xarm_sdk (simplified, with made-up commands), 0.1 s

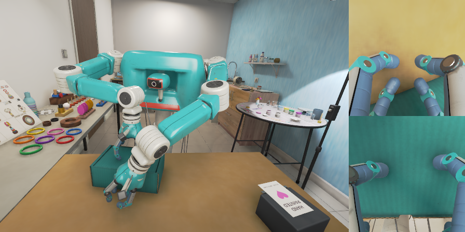R 429 -27 93, 1 -1 -100, -66 -75 0, 110, tips 0 -37 120, 48 0 123, 0 87 116, -86 0 116. L 575 -14 36, 6 -47 -88, 74 -57 36, 31, tips 0 22 123, 22 0 123, 0 -22 124, -22 0 123. Base. Camera 919 182 425, -94 -11 -32, -14 99 6
right.set_servo_cartesian([428.6, -27.4, 93.4, -179.8, -1.0, -41.4])
right.set_gripper_position(744)
right.move_thumb(0.0, -36.8, 120.2)
right.move_index(47.9, 0.0, 122.9)
right.move_middle(0.0, 87.0, 116.1)
right.move_ring(-86.2, 0.0, 116.0)
left.set_servo_cartesian([575.3, -13.8, 35.6, 157.8, 18.2, 44.8])
left.set_gripper_position(207)
left.move_thumb(0.0, 22.3, 122.9)
left.move_index(21.5, 0.0, 123.0)
left.move_middle(0.0, -21.8, 123.6)
left.move_ring(-22.5, 0.0, 123.2)
base.move(0.0, 0.0, 0.0)

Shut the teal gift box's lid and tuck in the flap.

right.set_servo_cartesian([424.2, -27.0, 87.5, -180.6, 1.1, -41.4])
right.set_gripper_position(709)
right.move_thumb(0.0, -46.3, 122.7)
right.move_index(46.3, 0.0, 123.1)
right.move_middle(0.0, 69.0, 122.1)
right.move_ring(-67.2, 0.0, 123.0)
left.set_servo_cartesian([577.2, -6.2, 37.5, 156.9, 17.5, 44.5])
left.set_gripper_position(231)
left.move_thumb(0.0, 24.3, 122.9)
left.move_index(23.5, 0.0, 123.0)
left.move_middle(0.0, -23.8, 122.6)
left.move_ring(-23.5, 0.0, 123.2)
